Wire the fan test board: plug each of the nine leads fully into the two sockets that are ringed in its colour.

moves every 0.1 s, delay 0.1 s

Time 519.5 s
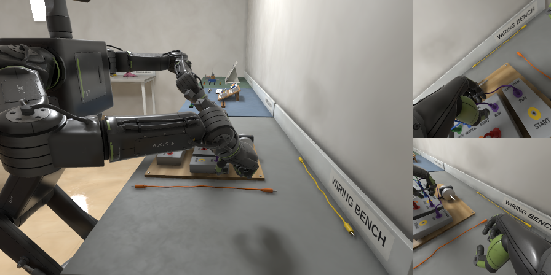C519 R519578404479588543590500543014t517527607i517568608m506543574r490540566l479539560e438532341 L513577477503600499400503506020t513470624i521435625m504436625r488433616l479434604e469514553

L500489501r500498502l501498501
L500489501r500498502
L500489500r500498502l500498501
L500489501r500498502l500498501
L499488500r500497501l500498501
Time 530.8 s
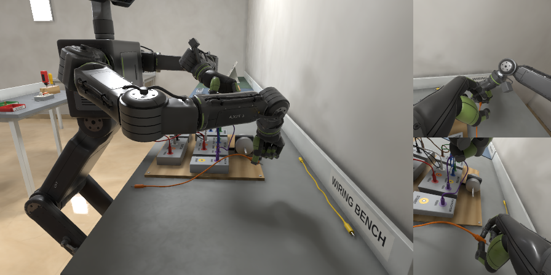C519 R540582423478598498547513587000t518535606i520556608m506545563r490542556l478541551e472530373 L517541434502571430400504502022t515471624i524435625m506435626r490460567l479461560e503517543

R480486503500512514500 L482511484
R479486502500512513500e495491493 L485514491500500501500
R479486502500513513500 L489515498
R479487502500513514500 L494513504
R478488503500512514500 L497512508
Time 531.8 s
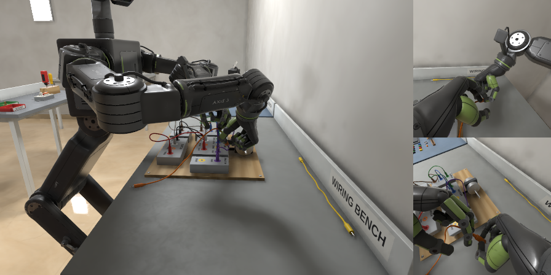C519 R515566425435573520568545558000t518535606i520556608m506545563r490543556l478542551e464523365 L509553430501571430400504502022t515471624i524435625m506435626r490460567l479461560e503525537

R481487501500512512500
R484488502500510511500 L499499501
R488491502500506508500
R493495501500503504500
R497497501500502502500
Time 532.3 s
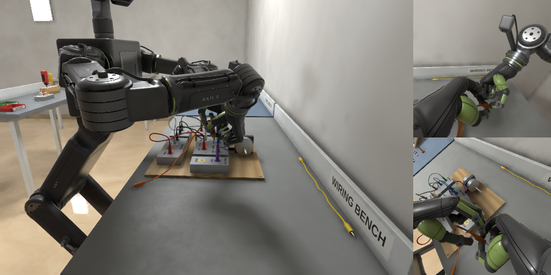C519 R506560426427560532567558546000t518535606i520556608m506545563r490543556l478542551e459522361 L509554430501572430400504502022t515471624i524435625m506435626r490460567l479461560e502525538

hold
R499499501
hold
hold
Rt502509496 L497500501499498499500
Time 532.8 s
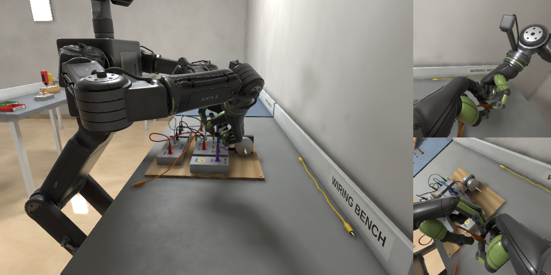C519 R506560426426559533567559545000t517535606i520556608m506545563r490543556l478542551e459522361 L509554430501572430400504502022t515471624i524435625m506435626r490460567l479461560e502525538

L496501500499497497500
L494502499499496496500
L494502498498495496500
L496501499
L498499501499499499500
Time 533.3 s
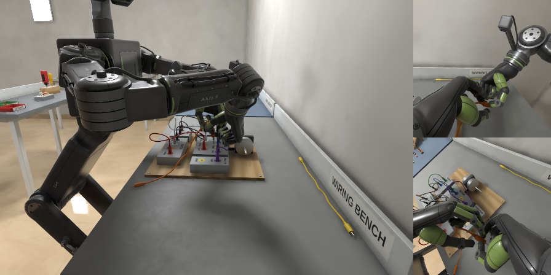C519 R506560426426559533567559545000t518535606i520556608m506545563r490543556l478542551e459522361 L507555430509570429400509496022t515471624i524435625m506435626r490460566l479461560e502528535

hold
L499499501
hold
Lt500495500i500504500m500505500
hold
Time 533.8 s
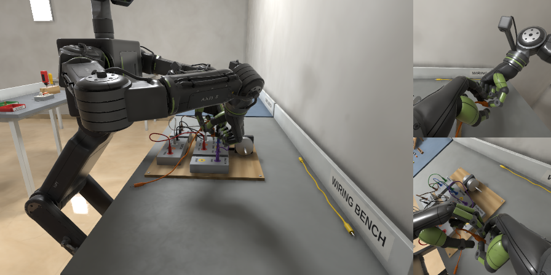C519 R506560426426559533567559545000t518535606i520556608m506545563r490543556l478542551e459522361 L507555429510569429401509495022t515471624i524435625m506435626r490460566l479461560e502528534

Li500505500m500506500
Lt500496500i500505500m500506500
Lt500496500i500505500m500506500
Lt500496500i500505500m500506499
Li500505500m500501499
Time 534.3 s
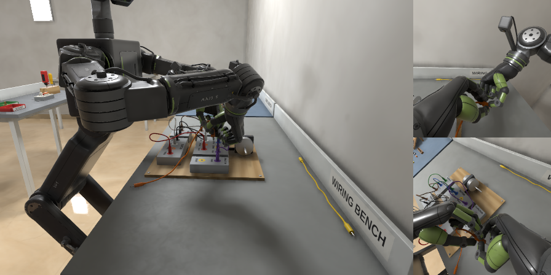C519 R506560426426559533567559545000t518535606i520555608m506545563r490543556l478542551e459522361 L507555429510569429401509495007t515465625i524442625m506443626r490460566l479461560e502528534

Lt500501500i500505500
Li500506500
Lt501493498i499503499m500505499r500500499l500500499
Lt501487496i498504497m500507497r500500497l501500497
Lt501486496i498504497m500507497
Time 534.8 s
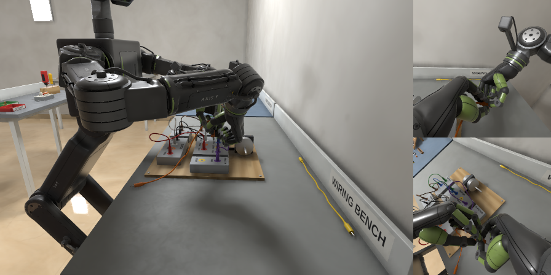C519 R506560426426559533567559545000t518535606i520555608m506545563r490543556l478542551e459522361 L507555429510569429401509495004t515464624i524447626m506444626r490460566l479461560e502528534

Lt501486496i498505498m499508497r500500497l501499497
Lr500500497l501500497
Lr500500497
Lr500500497l500500498
hold
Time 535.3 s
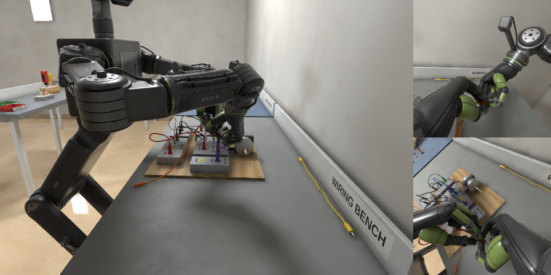C519 R506560426426559533567559545000t518535606i520556608m506545563r490543556l478542551e459522361 L507555429510569429401509495003t515462624i523446626m506444626r491460561l480461555e502528534

Li499507497m500508496r500500497l500500498
Rt502507497i501492495
Rt501503499i500497498 Lt502487495r500499498l500499498
Rt500499500i500501500
Rt500497500i500503500
Rt500495500i500505500 Li498505498r499499499l500499499
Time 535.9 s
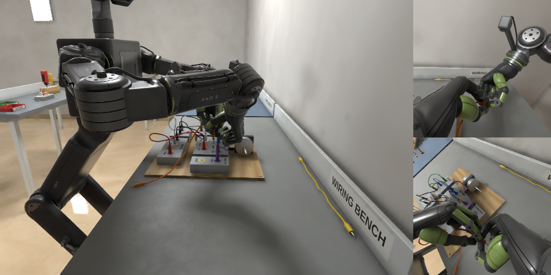C519 R506560426426559533567559545001t518534606i519556608m506545563r490543556l478542551e459522361 L507555429510569429401509495002t515463624i524447625m506444626r491460558l479460552e502528534

Rt499490501i499512499m500499504r500499502l500499501
Rt499492501i498510499m500498507r500498506l501498505
Rt499497500i498506500m500498507r500498504l500498504 Lr500499499l500499499
Rt500501499i499501500m500500506r500498506l501498506
R501498500m500501504r500499505
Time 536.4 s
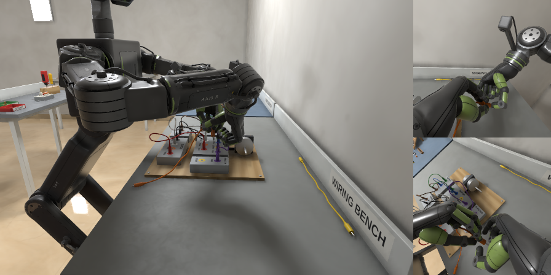C519 R506560426426559533567559545016t517524607i518568608m506543569r490541560l478540554e459522361 L507555429510569429401509495002t515463624i523447625m506444626r490459557l478459551e502528534

R503496498m500501503r500499505l501500504 Li499506498r500498499
R507494495r500500502l500500502
R511492491r500500501l500500501
R514490485 L500499502502500500500
R515489480 L501499503505500500500
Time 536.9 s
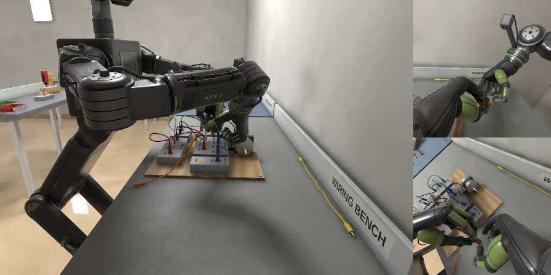C519 R509558423426559533567559545014t518526606i517568608m506544574r490540565l478539559e461521362 L507555429510569429401509495002t515463624i524447625m506444626r490457555l478458550e502528534

R513490470 L503498504509500500500e503484495
R509490461e500492499 L504497505513501500500
R504491457e497492497 L506497505516501500500
R500493458e497494497 L507497506517501500500
R499496468 L507497507518501500500
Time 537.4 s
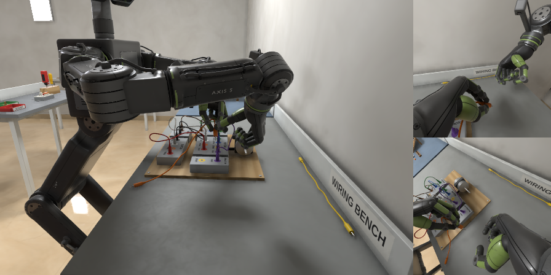C519 R516554405426559533567559545014t518526606i517568608m506544574r490540566l478539559e461518362 L510555432509582443401510498002t515463624i524447625m506444626r490457555l478458550e503520531

R499497480 L507497507518500500500
R499497491 L507498506518500501500
L507498506518501501500
L507498506518501500500
R499499501 L506499506518501500500
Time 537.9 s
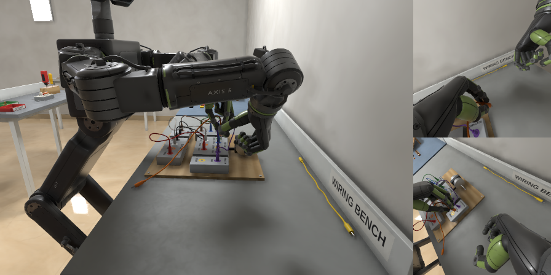C519 R516553394426559533567559545014t518526606i517568608m506544574r490540566l478539559e460517361 L514555436508596474400509502002t515463624i524447625m506444626r490457555l478458550e503510524

L506499506517501500500e495483482
L506498506516501500500e495486484
L505498505512500500500e496492487
L502499503508500500500
L501499502504500500500
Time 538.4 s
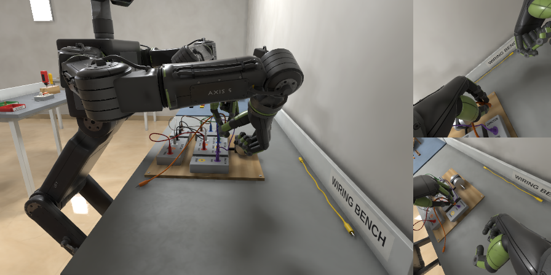C519 R516553394426559533567559545014t518526606i517568608m506544574r490540566l478539559e461517361 L518555439507600503400507506002t515463624i524447625m506444626r490457555l478458550e500503516

hold
hold
hold
B498501500
B491504500
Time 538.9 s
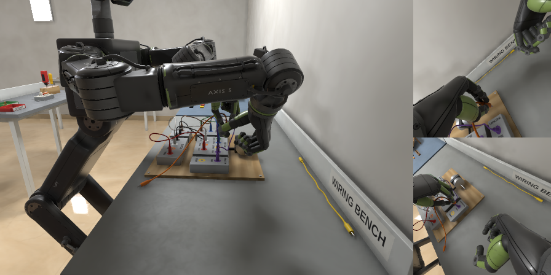C519 R516553394426559533567559545014t518526606i517568608m506544574r490540566l478539559e461516361 L518555440507600507400506507002t515463624i524447625m506444626r490457555l478458550e500503515

B480508500
B468512500
B458515501
B450518501
B444521500
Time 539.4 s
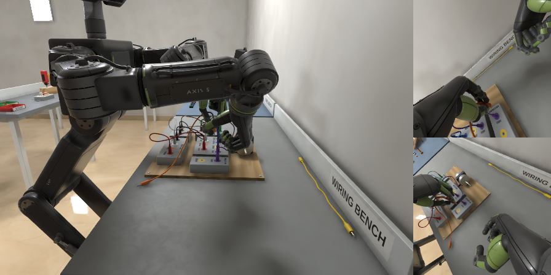C519 R504553400426559533567559545014t518526606i517568608m506544574r490540566l478539559e447516367 L506555445507600507400506506002t515463624i524447625m506444626r490457555l478458550e488502521

B441523500
B440523500
B441522501
B444521501
B450519500
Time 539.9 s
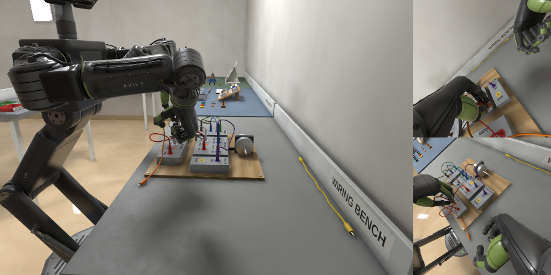C519 R473553415426559533567559545014t518526606i517568608m506544574r490540566l478539559e417516381 L475555460507600507400507506002t515463624i524447625m506444626r490457555l478458550e456503535

B457516500
B466513500
B476509500
B487505500
hold
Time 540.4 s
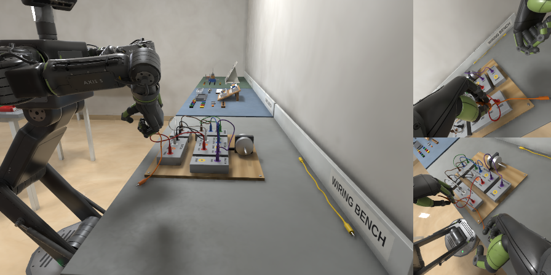C519 R451552424426559533567559545014t518526606i517568608m506544574r490540566l478539559e397517391 L453555469507600507400507506002t515463624i524447625m506444626r490457555l478458550e435503544

hold
hold
hold
L496497503
hold
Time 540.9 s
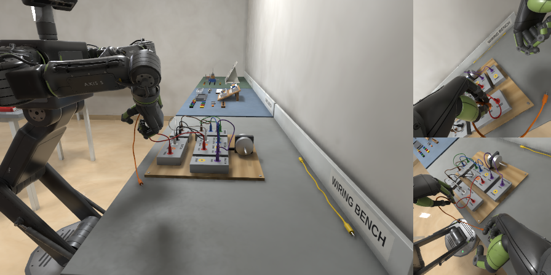C519 R451553424426559533567559545014t518526606i517568608m506544574r490540566l478539559e396516391 L454555469507600507400506506002t515463624i524447625m506444626r490457555l478458550e434503544

hold
hold
hold
hold
hold
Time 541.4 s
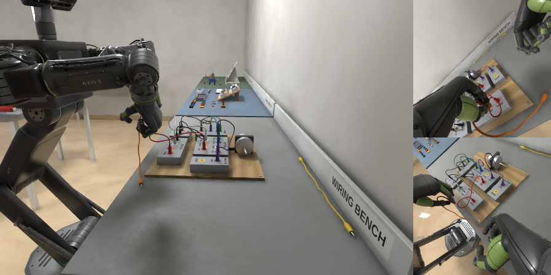C519 R451553424426559533567559545014t518526606i517568608m506544574r490540566l478539559e395516391 L453555470507600507400506506002t515463624i524447625m506444626r490457555l478458550e434503545

Li498507497
Re501509502
Re503516504
Re504517505
Re503515505
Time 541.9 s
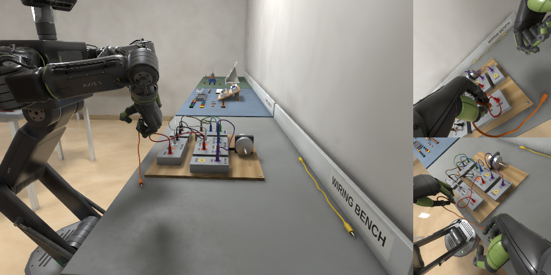C519 R451553424426559533567559545014t518526606i517568608m506544574r490540566l478539559e396520392 L453555470507600507400506506002t515463624i524447625m506444626r490457555l478458550e434503545

Re504516506
Re505516507
Re505514507
R498499501500500499500 L501500503
R498500501500501497500 L505503507
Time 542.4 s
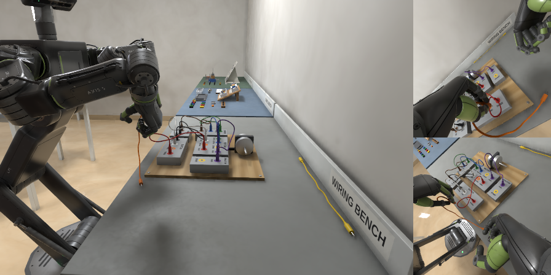C519 R451553424426559533567559545014t518526606i517568608m506544574r490540566l478539559e397528395 L453555470507600507400506506002t515463624i524447625m506444626r490457555l478458550e434503545

R498503500501502494500 L511507514
R498507500502503489500 L519512521e506518520
R497510500503505486500e472503484 L525518527e508523526
R496511500503505484500e467502483 L526523528
R495511499503505483500e466504485 L522525524
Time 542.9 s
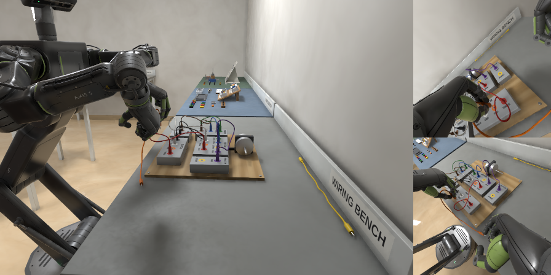C519 R451557424438568538577547543014t518526606i517568608m506544574r490540566l478539559e389530390 L461561478507600507400506506002t515463624i524447625m506444626r490457555l478458550e437509553

R495512499504506483500e467508488 L515528518
R496511499504506484500e466503489 L509527511
R496512499503505484500 L504524505
R496512499503505483500 L501519502
R496512500503506483500 L499512501
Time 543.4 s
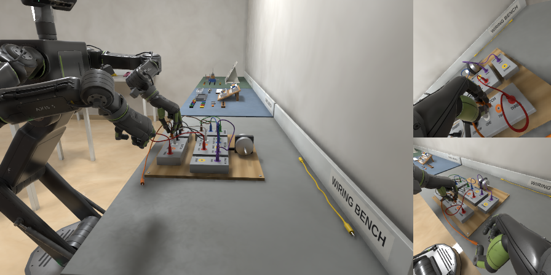C519 R450564424465581548591518537014t518526606i517568608m506544574r490540566l478539559e370531383 L469576486507600507400506506002t515463624i524447625m506444626r490457555l478458550e438517561

R496512500503506483500 L499506501
R496512500504505483500
R496512500504505483500
R496513500504505483500 L499499501
R497513500503505484500
